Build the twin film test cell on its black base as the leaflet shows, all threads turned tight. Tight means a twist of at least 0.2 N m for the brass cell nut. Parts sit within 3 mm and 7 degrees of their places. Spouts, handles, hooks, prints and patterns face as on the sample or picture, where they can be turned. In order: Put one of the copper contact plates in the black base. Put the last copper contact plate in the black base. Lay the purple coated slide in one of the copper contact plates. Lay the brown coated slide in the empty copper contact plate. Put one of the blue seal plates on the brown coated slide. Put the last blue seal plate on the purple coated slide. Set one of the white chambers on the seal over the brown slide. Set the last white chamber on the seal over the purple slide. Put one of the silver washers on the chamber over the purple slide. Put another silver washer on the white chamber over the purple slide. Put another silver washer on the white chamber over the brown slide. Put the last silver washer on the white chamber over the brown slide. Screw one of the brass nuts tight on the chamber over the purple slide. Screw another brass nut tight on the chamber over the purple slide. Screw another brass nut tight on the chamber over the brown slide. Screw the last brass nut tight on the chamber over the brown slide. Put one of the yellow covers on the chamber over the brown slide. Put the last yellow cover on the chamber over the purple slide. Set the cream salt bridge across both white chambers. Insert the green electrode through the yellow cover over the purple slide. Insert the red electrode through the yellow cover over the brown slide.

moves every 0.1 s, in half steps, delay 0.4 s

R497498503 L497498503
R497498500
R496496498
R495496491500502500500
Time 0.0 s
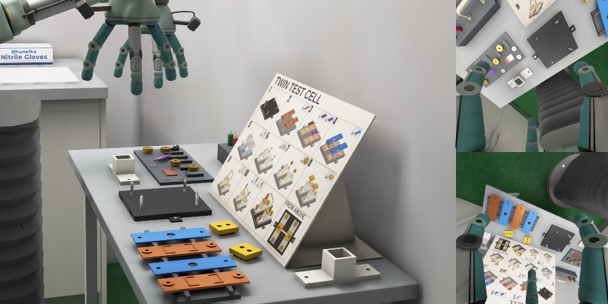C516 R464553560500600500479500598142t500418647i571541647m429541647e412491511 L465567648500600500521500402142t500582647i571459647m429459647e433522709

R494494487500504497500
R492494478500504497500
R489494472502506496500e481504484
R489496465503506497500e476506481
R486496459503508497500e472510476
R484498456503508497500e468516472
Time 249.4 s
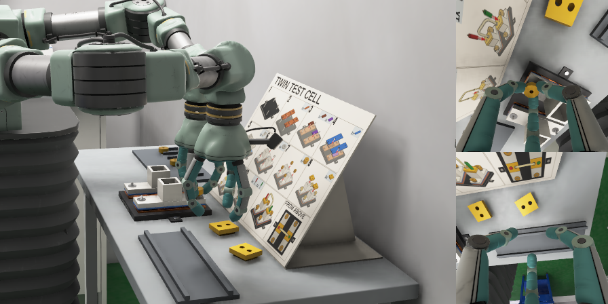C516 R503606553500600501467501405055t500465646i531517647m469518647e464542495 L491619616500600500476500403018t500516646i514489646m485494646e457540675

L498496501499508498500
L498496501500508500500
L498496501500508500500t500476486i475526477m536506477
L498496501500508500500
L498496501499508498500
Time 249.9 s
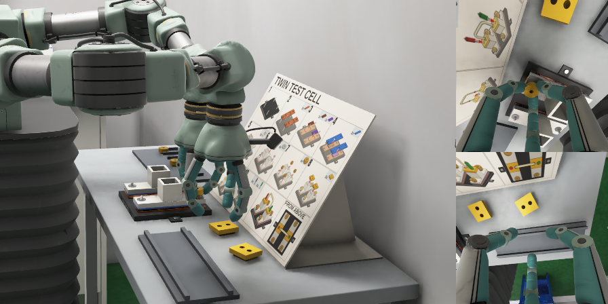C516 R503606553500600501467501405055t500465646i531517647m469518647e464542495 L491619616500600500471500404018t500516646i514489646m485494646e457540675

L498496501499508498500t500475485i475526476m525517480
L494498502500506500500t500474485i475521479m507522489
L496496511503504500500i478499488m500515497
Lt500480488
L499496514502502499500t500479488i476499487m504513495
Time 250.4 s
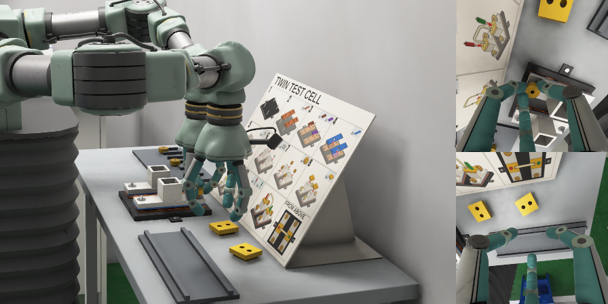C516 R503607553500600501467501405055t500465646i531517647m469518647e464542495 L492619616500600499466499406016t500517646i514492645m507486637e457539675

Lt500476486i474501485m507515492
L499496514500502500500t500475486i473501484m508515492
L499498514t500474485i472501483m509515491
Lt500474484i471502482m510515490
Lt500473483m510515489
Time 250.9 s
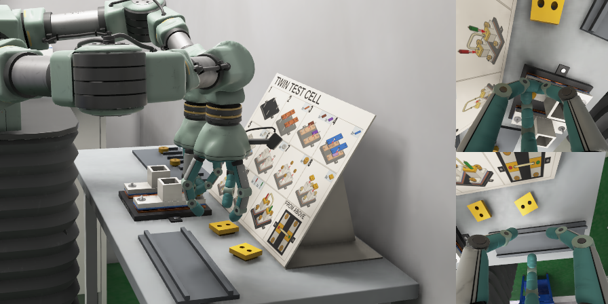C516 R503606553500600501467501405055t500465646i531517647m469518647e464542495 L491619615500600499461499408007t500510644i508510639m510496634e457539674

hold
Lt500473482i469501480m509515488
hold
L497498503500500500500
hold
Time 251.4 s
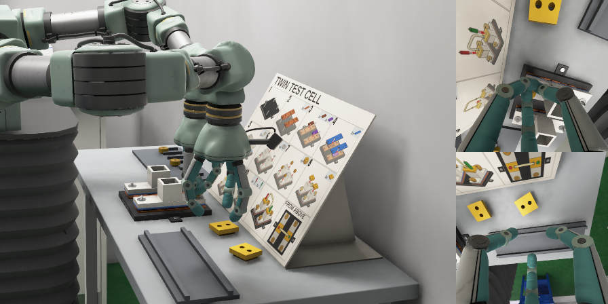C516 R503606553500600501467501405055t500465646i531517647m469518647e464542495 L491619615500600498460498408008t500510647i510511642m512497636e457539675

hold
Li469502480
Lt500476483i470501480
L496498501500500500500m508514487
Li471501480
Lt500477484m507514487
L499496508t500482487i471500481m506512489
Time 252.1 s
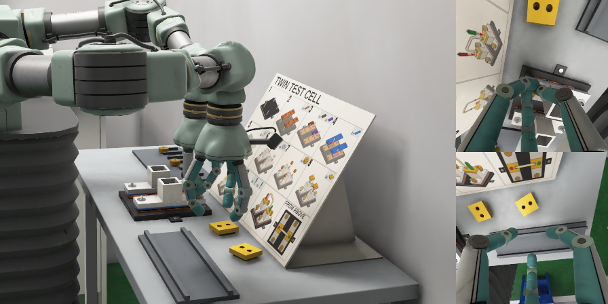C516 R503607553500600501468500405055t500465646i531517647m469518647e464542495 L490619614500600498460498409007t500507646i510511642m512497636e457539675

hold
Li472500482m505511490
L502496514502496499500t500485489i474501483m505508491
L505498525504490499500t500498497i484496491m494502499
L507502530504484499500t500517504i504486502m474490509
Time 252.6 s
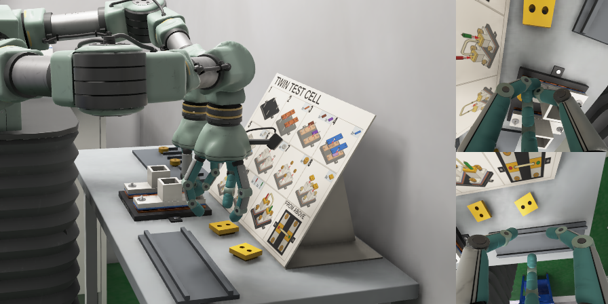C516 R503607553500600501467501405055t500465646i531517647m469518647e464542495 L490619613499600497459497409004t500501642i510513641m512498634e457540674

L506506529504480499500t500528506i517478506m465485512
L504506523503480500500t500526505i518478506m466484512
L498508510501482502500t500525504m476491507
L494508502501482502500t500542503i497496499m489497505
L492508499501482502500t500541501i490500497m494499504
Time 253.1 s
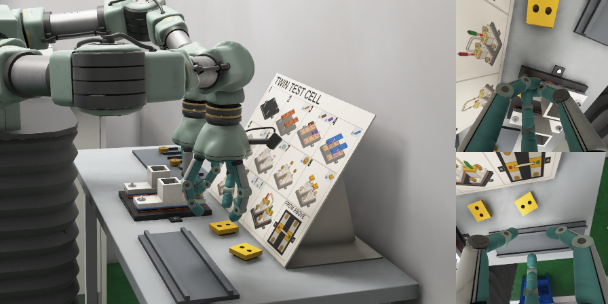C516 R503606553500600501467501405055t500465646i531517647m469518647e464542495 L490618614500600498463498407004t500504642i512512641m509497633e457539674

L492508499501484502500t500529500i488502496m496500503
Lt500508499i492502497m497501503
Lt500497500i494502498m498502503
Lt500494500i495502498m499503503
Lt500493499i496502498m499503502
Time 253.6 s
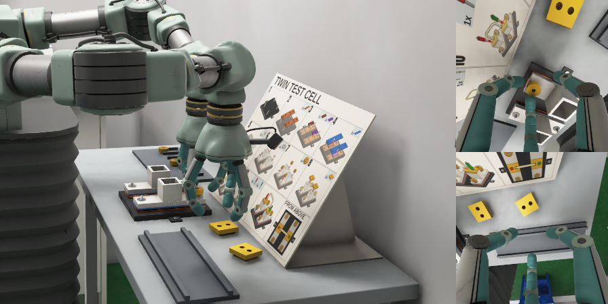C516 R503606553500600501468501405055t500465646i531517647m469518647e464542495 L492618617500600500478500402051t500563650i520491645m489489639e457539675

Lt500499499i488506499m505506503
L493508498500498500500t500503499i490505501m503505505
L493510498500486500500t500504499i490505500m503504504
L489516496498474501500i492504499m501502503
L486520496498466501500
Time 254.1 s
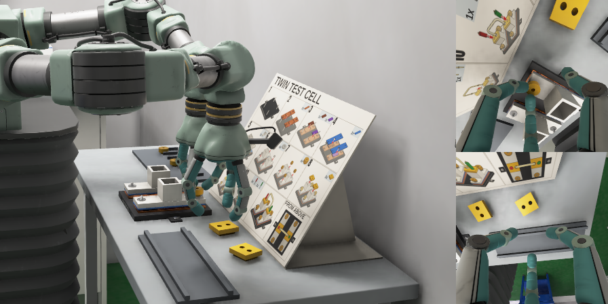C516 R503606553500600501467501405055t500465646i531517647m469518647e464542495 L491618617500600500481500402043t500561649i513493642m490492639e457539675

L486522496500466503500
L486522496500476503500
L488522495498490504500
hold
L486522496498504504500
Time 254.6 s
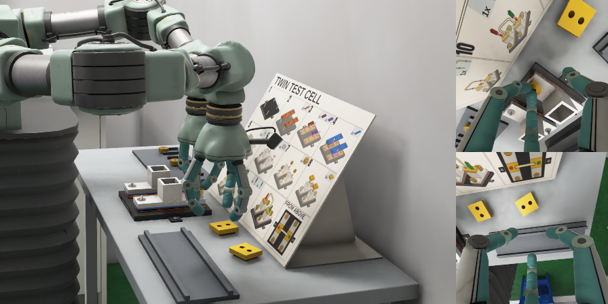C516 R503606553500600501467501405055t500465646i531517647m469518647e464542495 L492617617502600500495500400037t500564648i510496645m496497641e457539675

hold
L486522496501504504500
L486522496501506504500
L486522496501510504500
L486522496498514504500
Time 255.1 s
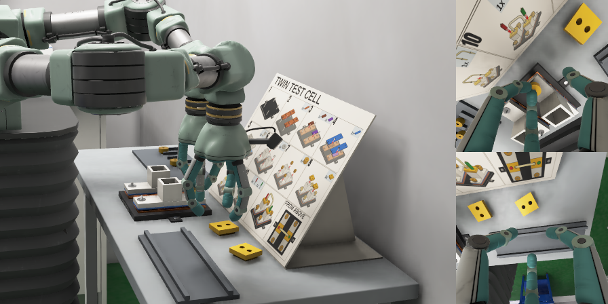C516 R503606553500600501467501405055t500465646i531517647m469518647e464542495 L492617617502600500504499400036t500564648i510496645m497498641e457539676

L486522496498516504500
L486522496500516506500
L486522496501514504500
L486522496501512504500
hold
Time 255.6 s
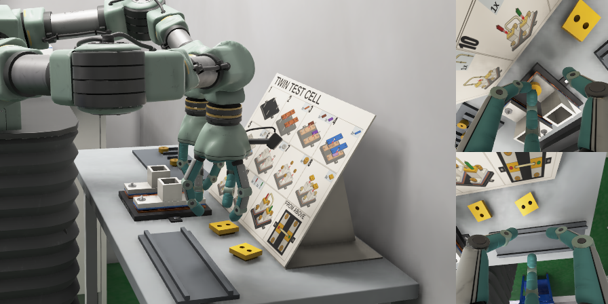C516 R503606553500600501467501405055t500465646i531517647m469518647e464542495 L492617617502600500499500400036t500564648i510496645m497498641e457539675

L486522496498508504500
L486522496498508504500
hold
L486522496501506504500
L486522496501508504500
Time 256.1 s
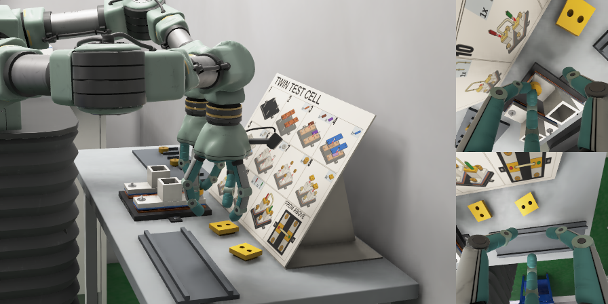C516 R503606553500600501467501405055t500465646i531517647m469518647e464542495 L492617617502600500489500401036t500564648i509495645m497498641e457538675

L486522496501508504500
L486522496500508506500
hold
L486522496498506504500
L486522496500508503500
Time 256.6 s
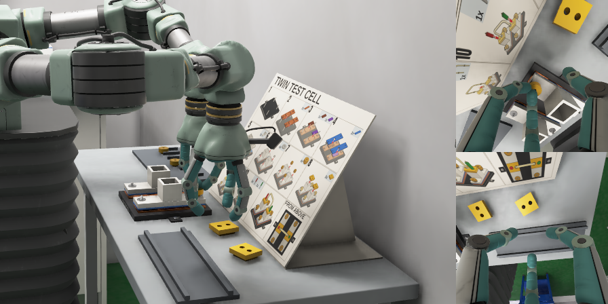C516 R503606553500600500467501405055t500465646i531517647m469518647e464542495 L492617617502600500484500401036t500564648i509495645m497499640e457538675

L486522496500508503500
L486522496501508504500
L486522496500506506500
L486522496500506506500
L486522496498506504500
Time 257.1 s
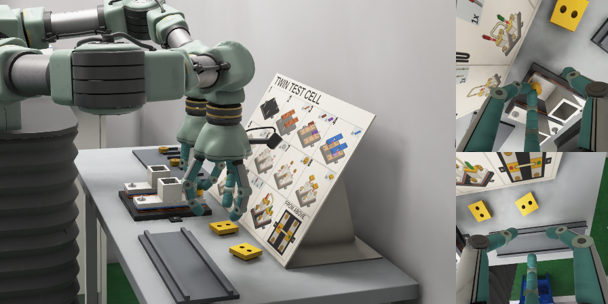C516 R503606553500600500467501405055t500465646i531517647m469518647e464542495 L492617617502600500479500402036t500564648i509495645m497499640e457538675

L486522496500508503500
L486522496501508504500
L486522496501508504500
L486520496500506506500m497498503
L486520496498508504500
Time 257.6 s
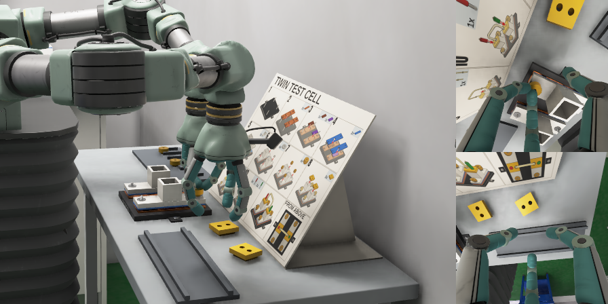C516 R503606553500600501467501405055t500465646i531517647m469518647e464542495 L492617617502600500475500403036t500564648i509494645m497499640e457538675

hold
L486522496500508503500
L486522496501508504500
L486520496501508504500
L486520496500506506500
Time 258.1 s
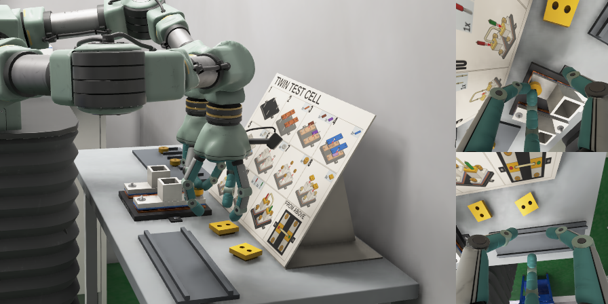C516 R503606553500600501467501405055t500465646i531517647m469518647e464542495 L492617617502600500470500405036t500564648i508494645m497498640e457538675

L486520496498506504500
L486520496500506503500
hold
L486520496501504504500
hold
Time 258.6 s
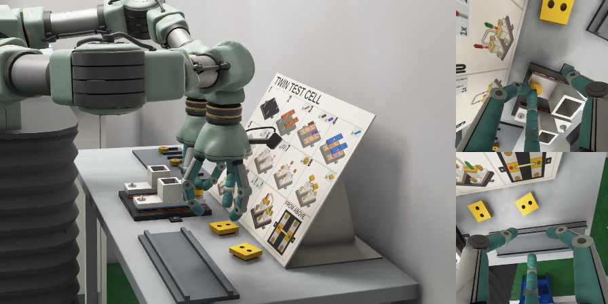C516 R503606553500600501467501405055t500465646i531517647m469518647e464542495 L492617617502600500465500406036t500564648i508493645m497498640e457538675

L486520496500504506500
hold
hold
hold
L498498501500500500500
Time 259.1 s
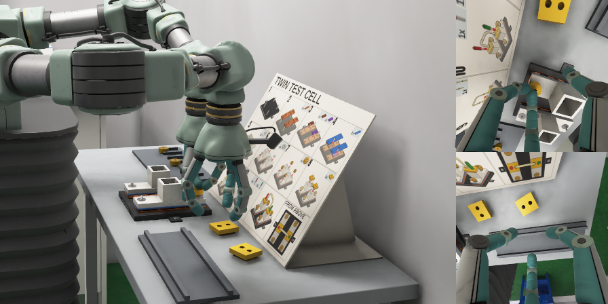C516 R503606553500600501467501405055t500465646i531517647m469518647e464542495 L492617617502600500462501408036t500564648i508493645m497498640e457538675

hold
hold
Lt500494500i491507497m505501501
hold
L497498503500500500500t500494500i491507497
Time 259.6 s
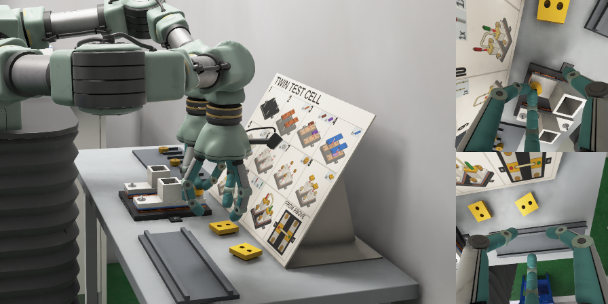C516 R503607553500600501467501405055t500465646i531517647m469518647e464542495 L493617617502600500461501408036t500564648i507494645m495499642e457538675

Lt500495499m506501499
Lt500495499i490507494m508501498
Lt500494499i489507493m509502496
Lt500494500i488507493m510502496
Lt500494500i504497494m493492498
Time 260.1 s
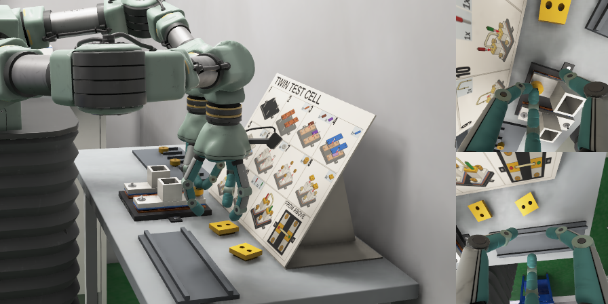C516 R503606553500600501467501405055t500465646i531517647m469518647e464542495 L493616617502600500461501408030t500558648i506496647m496501644e457537675

Lt500499500i516490500m481484503
Lt500492500
L494498500t500488500
hold
Lt500488500i502499500m494496503
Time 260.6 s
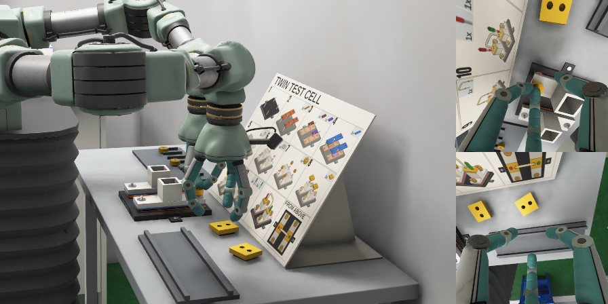C516 R503606553500600501467501405055t500465646i531517647m469518647e464542495 L493617617502600500461501408026t500549647i507497645m496503642e457537675

Lt500488500
Lt500487500
Lt500494498i492504497m508504497
Lt500486494i479511490m520511490
Lt500498500i499500500m502500500
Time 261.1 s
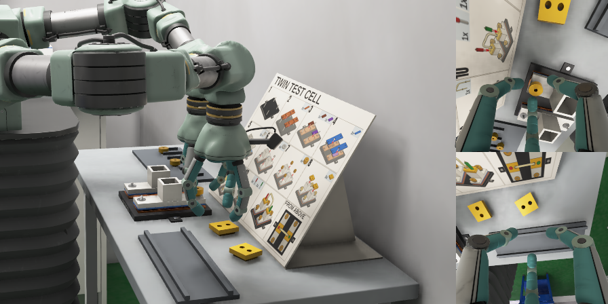C516 R503606553500600501467501405055t500465646i531517647m469518647e464542495 L493617617502600500461501408039t500535647i521488647m479489646e457537675

Lt500495499i498501499m503501499
L496500498t500504503i512493505m493496503
L487506498500500503500i507496503m492496503
L483506496498502504500m491495504
L486490499m495497502
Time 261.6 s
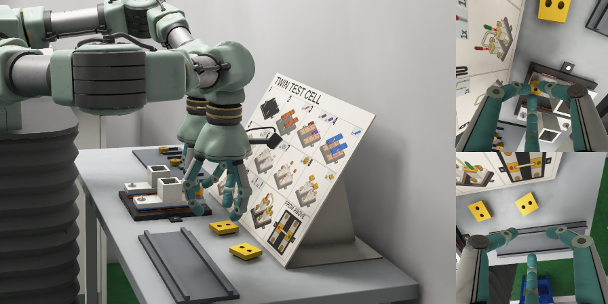C516 R503606553500600501467501405055t500465646i531517647m469518647e464542495 L493617617502600500461501408017t500521644i511494643m486492644e457537675

L493474501m500499500
L496468501m502501499
L496474501
L496484501
hold
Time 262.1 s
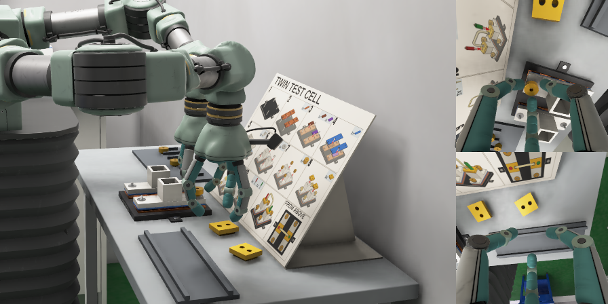C516 R503607553500600501467501405055t500465646i531517647m469518647e464542495 L491617616500600499460499408032t500524646i520489646m478487648e457538675

L498496501
hold
hold
L497502503500484500500
L498504501500470500500
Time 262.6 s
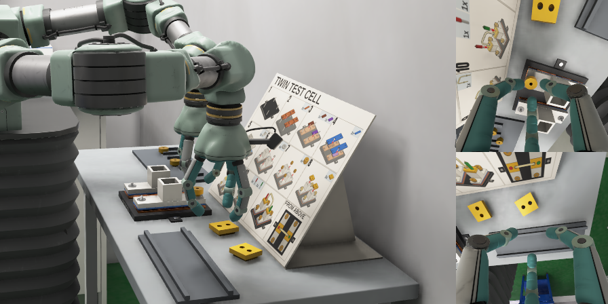C516 R503606553500600501467501405055t500465646i531517647m469518647e464542495 L491613616500600499460499408031t500524646i520489647m480488647e456535675

L498508501500462500500
L498508501500460500500
L498508501503460500500
L498508501503462500500
L498510501500470500500
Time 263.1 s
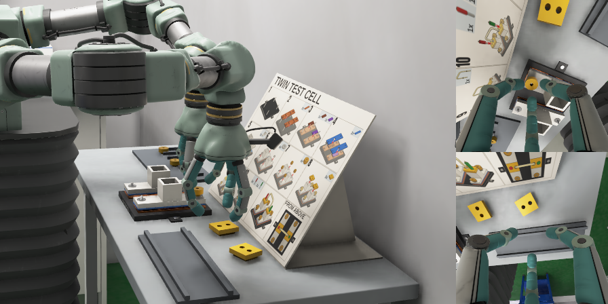C516 R503606553500600501467501405055t500465646i531517647m469518647e464542495 L491614616500600499471499404031t500524646i520489647m480488647e456535675

L497514503500480500500
L497514503500488500500
L496514501500490500500t500496500i497502500m504502500
L497510500i496502500m505503500
L498504501499500498500t500495500i496503500
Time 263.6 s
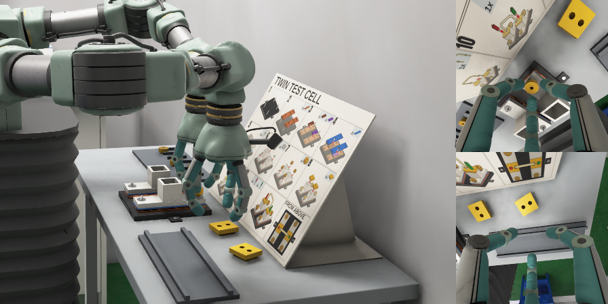C516 R503606553500600501467501405055t500465646i531517647m469518647e464542495 L491616616500600500500500400031t500524646i520489647m480488647e457537674

L498498501t500495500i496503500m505503500
Lt500495500i496503500m501501500
L497496503500502500500t500496498i494503497m507504497
L497498503500504500500t500486493i482510489m519511488
L497498503500508500500t500481489i476513484m525514483
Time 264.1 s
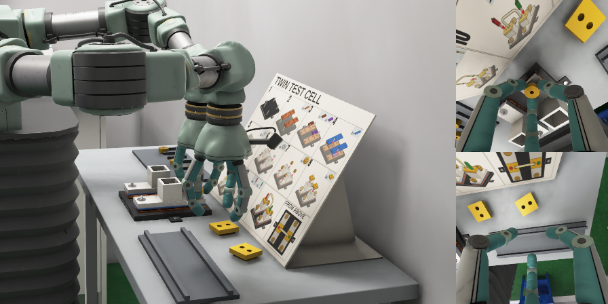C516 R503606553500600501467501405055t500465646i531517647m469518647e464542495 L491619616500600500505500400023t500520647i517490647m483490647e457540675

L496496501500510500500i478513485m524513484
L497496503500512500500m524512485
L497496503500514500500t500483491
L497496503500514500500
L497496503502514499500t500480489i476515483m527513482
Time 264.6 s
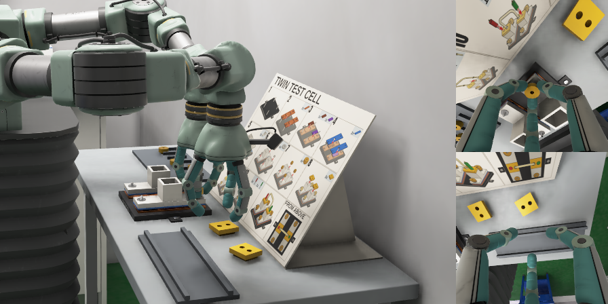C516 R503607553500600501467501405055t500465646i531517647m469518647e464542495 L491619616500600500501500400019t500518646i514492646m484492646e457540675

L498496501502512499500t500479488i475516482m528513481
L498496501500508500500t500478487i474517480m530513480
L498496501500506500500t500477486i472519478m532513478
L497496503499506498500t500476486i472520477m533514477
L497494503499508498500
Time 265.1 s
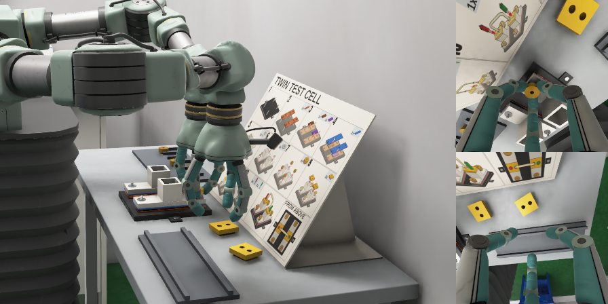C516 R503606553500600501467501405055t500465646i531517647m469518647e464542495 L491619616500600501489501401018t500517646i514491646m484493646e457539674

L498494501500508500500m533513477
L498494501500506500500
L498496501500506500500
hold
Li472522476m534511477
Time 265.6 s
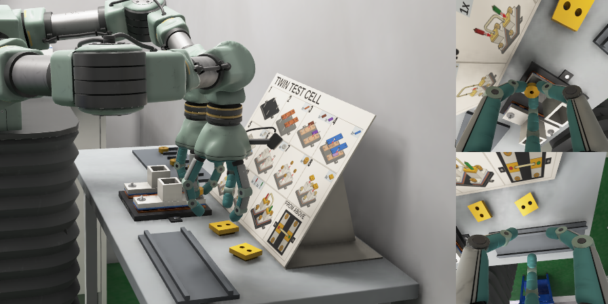C516 R503606553500600501467501405055t500465646i531517647m469518647e464542495 L491619616500600500484500401018t500517645i514490646m484494646e457539675

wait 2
L498494501500504500500m534510477
L498494501500506500500
L498496501500508500500
L498496501499506498500i473523476m535509477
L498494501499508498500
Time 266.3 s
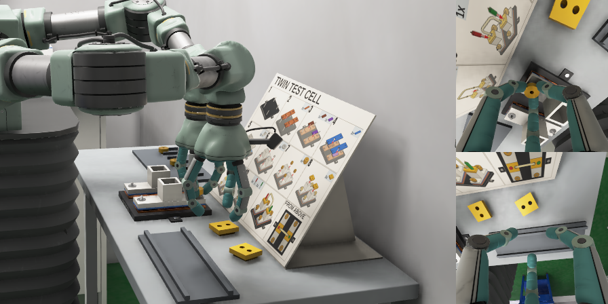C516 R503606553500600501467501405055t500465646i531517647m469518647e464542495 L491619616500600500481500402018t500517645i514490646m484494646e457539674

hold
L498496501500506500500i474524476m535507477
hold
hold
hold
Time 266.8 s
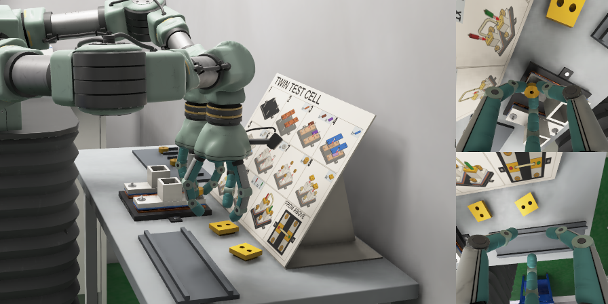C516 R503606553500600501467501405055t500465646i531517647m469518647e464542495 L491619616500600500477500403018t500517645i514490646m484494646e457539675

L498494501500504500500
L498494501500506500500i474525476m536506477
L498496501500508500500
L498496501500508497500
L498496501500508497500t499477487i474526476m536505477
L498494501500508500500
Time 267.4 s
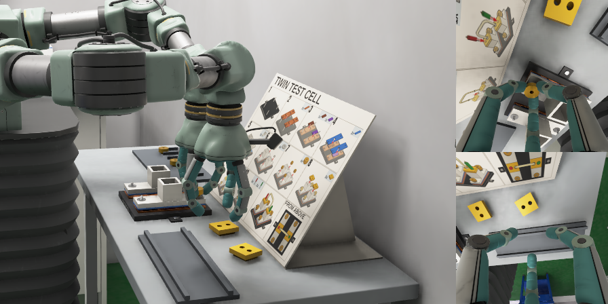C516 R503606553500600501467501405055t500465646i531517647m469518647e464542495 L491619616499600500474500403018t500517645i514490646m484494646e457539674

L500496500500508500500
Li475527475m536503477
hold
hold
L498498501500500500500
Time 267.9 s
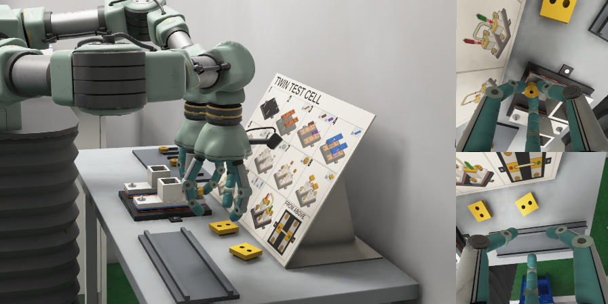C516 R503606553500600501467501405055t500465646i531517647m469518647e464542495 L491619616500600500469500405018t500517645i514490646m485494646e457539674

hold
Lt499478487i475528475m536502477
hold
Lt499486493i481516486m524504487
Lt500498499i496503499m504501499
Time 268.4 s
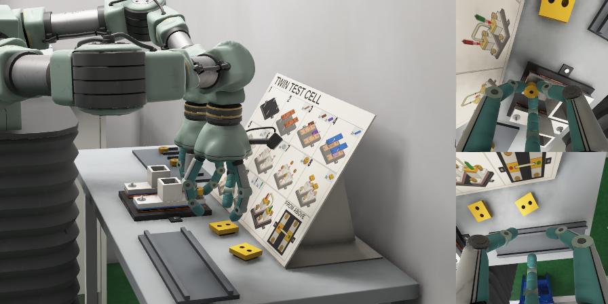C516 R503606553500600501467501405055t500465646i531517647m469518647e464542495 L491619616500600500469500405018t500516645i514490646m485494646e457539674

Lt500501500i500499500m499500500
L498498501t500502500i502499500m498499500
Lt500503500i503499500m498498500
hold
Li502499500
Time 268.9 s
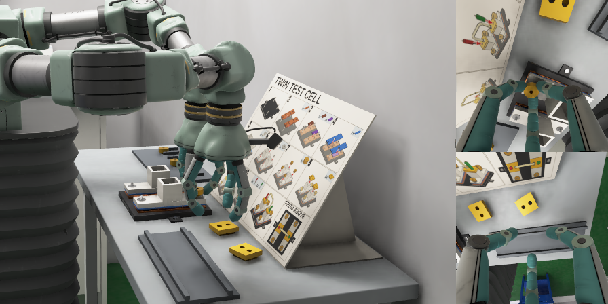C516 R503606553500600501467501405055t500465646i531517647m469518647e464542495 L491619616500600500469500405020t500517646i515489646m484494646e457539674

Lm500499500
L496494501
L498488501
L498478501t500501500i501500500m499498500
L498468501i501501500
L497464500m499498500
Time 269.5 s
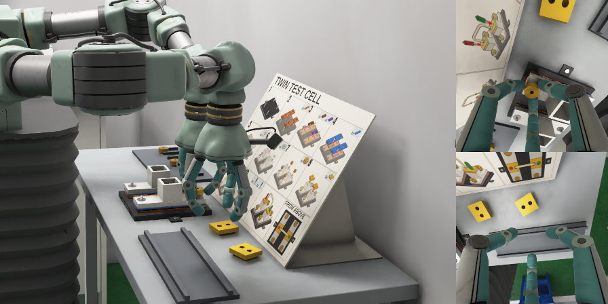C516 R503606553500600501467501405055t500465646i531517647m469518647e464542495 L491620616500600501468500405026t500521646i518487647m481492647e457539674

L497466500499502498500t500502501i501501500m499498500
L496474501
L497484503i501500500
hold
hold
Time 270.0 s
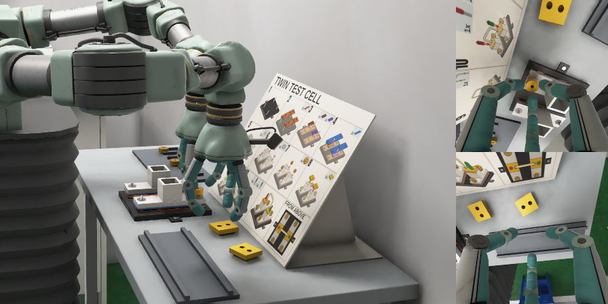C516 R503606553500600501467501405055t500465646i531517647m469518647e464542495 L491613616500600500468500405029t500522646i519488647m480490647e456535674

hold
L493498516500498500500
L488498539500494500500
L483500570500490500500
L478500592500488500500
L473502607500486500500
